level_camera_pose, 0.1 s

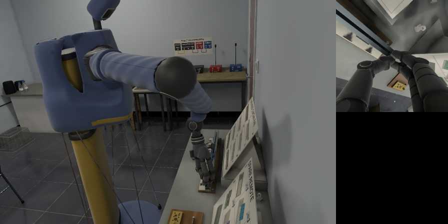R 102 722 935, 11 95 -30, 40 -32 -86, 0, tips 0 -3 174, 15 9 178, -15 5 176. Base. Camera 798, -4 37 93, 99 10 0
R526680484511595470540468414000t500500500i500500500m500500500 B500500500

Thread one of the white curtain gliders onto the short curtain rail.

R527680490508592461541461417000t500521488i500480490m500484492 B500500499
